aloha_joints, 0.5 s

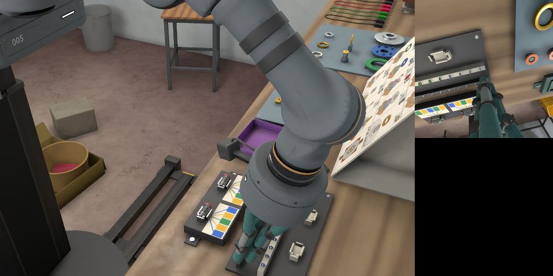R joints 11 -3 76 55 -24 75 -58, 616 -97 841, -27 0 -96, 48 -87 -13, 7. Torso joints 841. Camera 760 -522 1391, -35 72 -60, 90 43 -1
[0.188, -0.048, 1.330, 0.964, -0.411, 1.315, -1.006, 0.05, 0.841]

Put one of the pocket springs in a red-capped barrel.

[0.186, -0.047, 1.343, 0.956, -0.408, 1.303, -0.998, 0.06, 0.841]
